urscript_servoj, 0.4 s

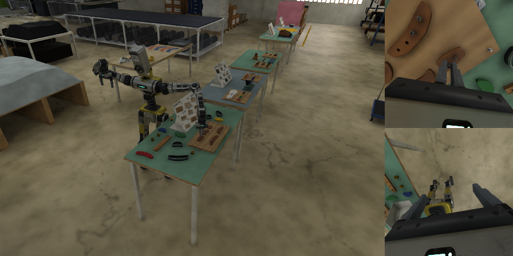R joints 129 47 -85 101 -55 115 -117, 348 -206 450, 0 0 -100, 0 -100 0, 110. L joints 60 110 -95 80 -72 60 -1, 169 668 80, 0 -1 -100, 57 -82 1, 10. Torso joints 486. Base. Camera 1828 1383 1313, -75 -37 -54, -44 90 1
servoj([2.2440, 0.8238, -1.4877, 1.7686, -0.9610, 2.0108, -2.0359]) # right
rq_move(0) # right
servoj([1.0538, 1.9261, -1.6661, 1.4013, -1.2564, 1.0402, -0.0106]) # left
rq_move(231) # left
set_torso([0.486])
set_base([0.000, 0.000, 0.0000])

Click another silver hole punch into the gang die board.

servoj([1.1265, 1.7625, -1.8494, 0.8490, -0.9899, 1.1183, -0.4550]) # left
rq_move(254) # left
set_base([0.000, 0.000, -0.0001])
